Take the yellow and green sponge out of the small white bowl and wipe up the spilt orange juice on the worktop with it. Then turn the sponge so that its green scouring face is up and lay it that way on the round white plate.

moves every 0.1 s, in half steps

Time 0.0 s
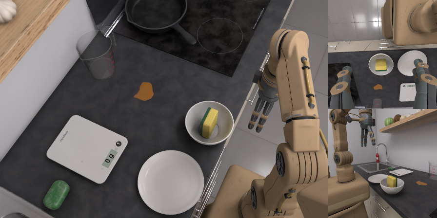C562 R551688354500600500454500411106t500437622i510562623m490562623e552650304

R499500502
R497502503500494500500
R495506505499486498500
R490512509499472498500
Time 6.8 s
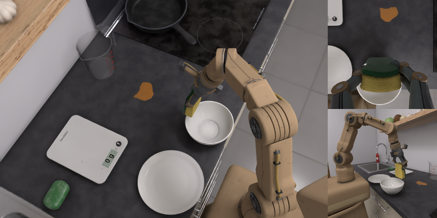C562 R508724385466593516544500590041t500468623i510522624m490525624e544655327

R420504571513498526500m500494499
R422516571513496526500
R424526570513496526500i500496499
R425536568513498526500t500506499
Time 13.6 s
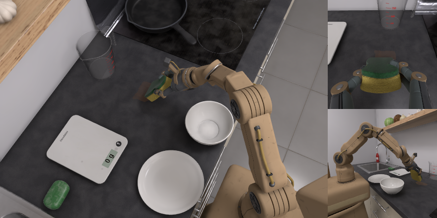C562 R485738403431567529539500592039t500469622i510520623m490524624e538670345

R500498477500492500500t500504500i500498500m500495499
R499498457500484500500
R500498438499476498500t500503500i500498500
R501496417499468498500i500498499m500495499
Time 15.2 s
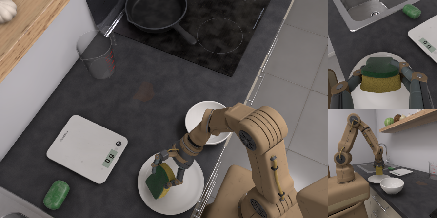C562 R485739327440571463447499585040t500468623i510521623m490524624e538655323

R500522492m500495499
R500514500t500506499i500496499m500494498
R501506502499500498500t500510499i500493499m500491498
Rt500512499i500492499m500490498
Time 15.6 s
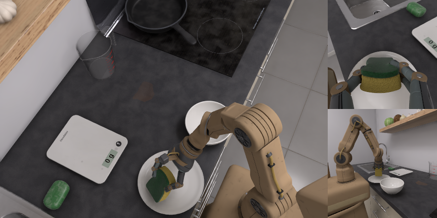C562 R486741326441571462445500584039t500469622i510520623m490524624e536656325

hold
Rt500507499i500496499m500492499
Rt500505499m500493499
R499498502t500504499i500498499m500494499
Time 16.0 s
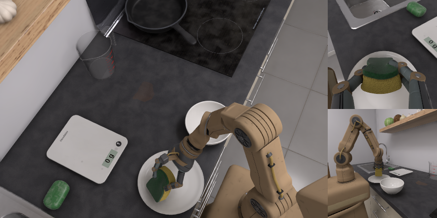C562 R486741326441571462445500584036t500471622i510518623m490523624e536656325

R499498504t500503500i500499500m500495499
hold
R499500502t500503500
Ri500498499m500495499
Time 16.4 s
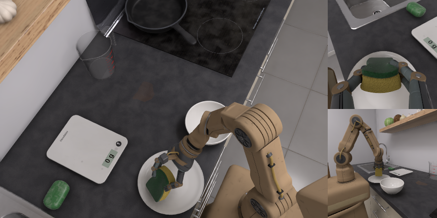C562 R485741326441571462445500584039t500469623i510520624m490524624e536656325

Ri500498499
R501504502t500504499i500500499m500496499
R501508502t500501499i500505500m500502499
R506514507t500498499i500511500m500507499
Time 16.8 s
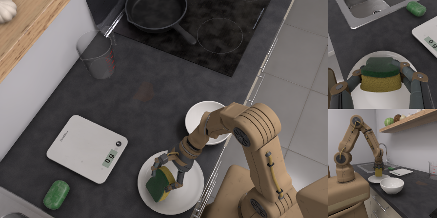C562 R486742326441571462445500584045t500467622i510524624m490527624e536657325

R513520511t500498500i500511500m500508499
R521524517i500509499m500506499
R528524521i500506499
R530526521i500504499
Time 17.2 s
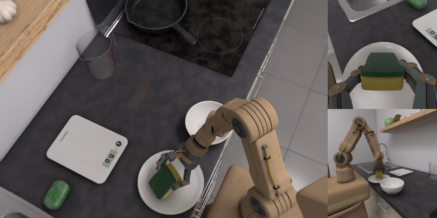C562 R491747330441571462446500584058t500464622i510535623m490536623e536659330

R528530519500500500500i500501500
R523534517t500506499i500495500m500495500
R516536514t500510499i500490500m500491500
R511530511t500513498i500488499m500489499
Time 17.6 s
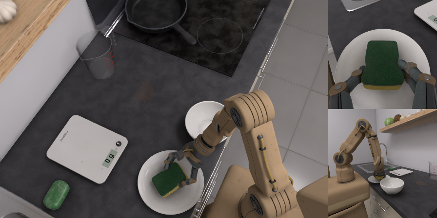C562 R495754333440570461446500584051t500467622i510532623m490534623e536664338

R508520506
R503512505t500507499
Ri500496500
R501502502t500503500m500496500
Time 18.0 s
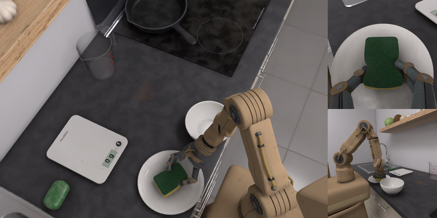C562 R496757334440570461445500584044t500471622i510528622m490530623e536666340

Rt500502500i500498501
Rt500502500m500497500
Rt500502500i500498500
Rt500500501i500499500m500499499
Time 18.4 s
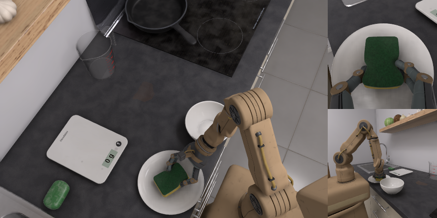C562 R496757333440571462446500584047t500469622i510529623m490531623e536666340

Rt500494501i500507501m500505500
Rt500487500i500514500m500512500
Rt500486499i500515500m500513500
Rt500488499i500513499m500511499
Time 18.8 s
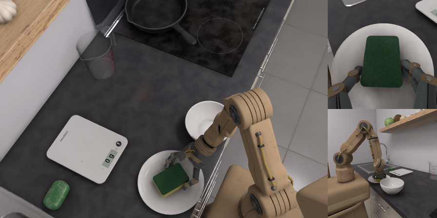C562 R496757333441571462446500584073t500456622i510543623m490543624e536666340

Rt500494500i500507500
Rt500498500i500502500m500503500
Rm500501500
Rt500501500
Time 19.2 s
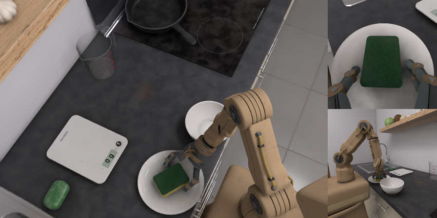C562 R496757333441571462446500584081t500452622i510547623m490547623e536666340

hold
R499496502
R499488502
R500472500
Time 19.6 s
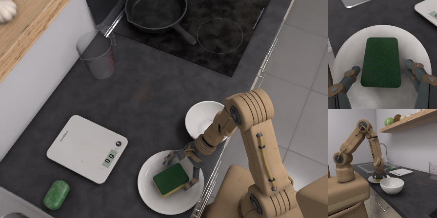C562 R496755334441571462446500584080t500453622i510547623m490547623e537665339

R500454500
R503438505
R510426508
R515424510
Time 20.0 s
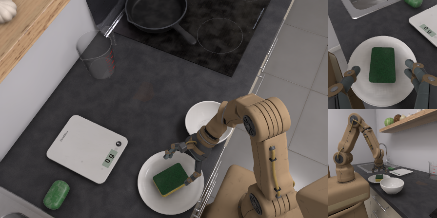C562 R498740334441571462446499584080t500453622i510547623m490547623e541657330

R516432512
R513450511
R508468508
R503484505
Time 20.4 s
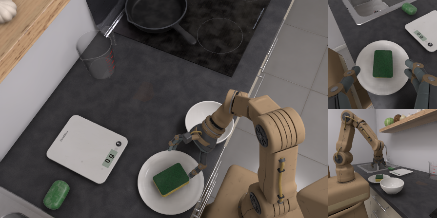C562 R500731336441571462446500584080t500453622i510547623m490547623e546653322

R501494504
hold
hold
hold
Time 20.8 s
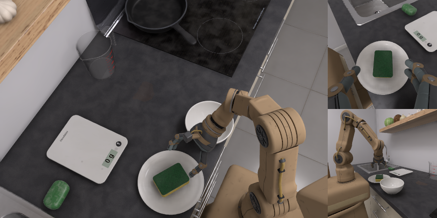C562 R501730336441571462446500584080t500453622i510547623m490547623e546653322

hold
hold
hold
hold
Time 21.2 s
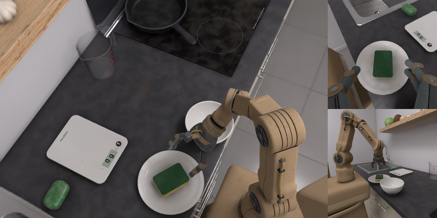C562 R501730336441571462446500584080t500453622i510547623m490547623e546653322

hold
hold
hold
hold
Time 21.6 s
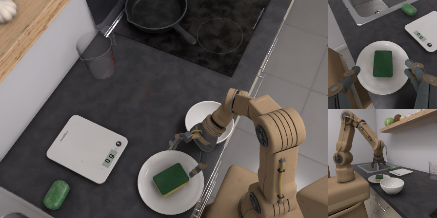C562 R501730336441571462446500584080t500453622i510547623m490547623e546653322

hold
hold
hold
hold
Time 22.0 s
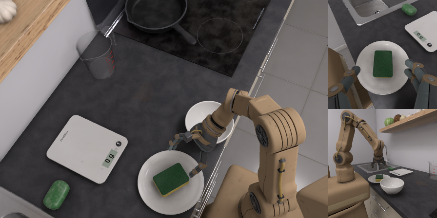C562 R501730336441571462446500584080t500453622i510547623m490547623e546653322

done
